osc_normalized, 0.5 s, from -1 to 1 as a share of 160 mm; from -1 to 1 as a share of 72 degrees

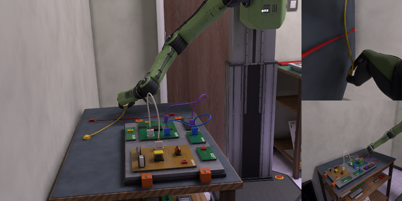R 104 -699 810, -80 -10 -59, 11 -99 3, 5, tips 16 32 124, 18 60 127, 7 45 63, -10 43 55. Base. Camera 1671 -613 1271, -96 3 -27, 4 100 -5

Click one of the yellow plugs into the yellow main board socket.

[-0.003, 0.001, -0.089, 0.000, 0.000, 0.000, 1.00, 0.000, 0.000, 0.000, 0.000, 0.000, 0.000, 0.000, 0.000, 0.000, 0.000, 0.000, 0.000, 0.000, 0.000, 0.000]
